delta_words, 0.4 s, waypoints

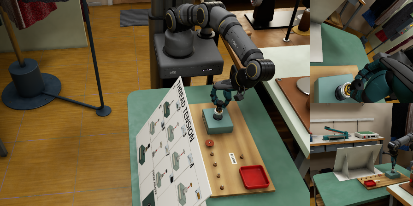R 214 723 795, 0 100 0, -69 0 72, 17, tips 12 23 104, 20 53 105, 5 53 105. Base. Camera 840, -1 67 74, 100 2 0

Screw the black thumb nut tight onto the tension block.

R away 1 cw 4 close 15t502515495i499492497m500493497 B500500500
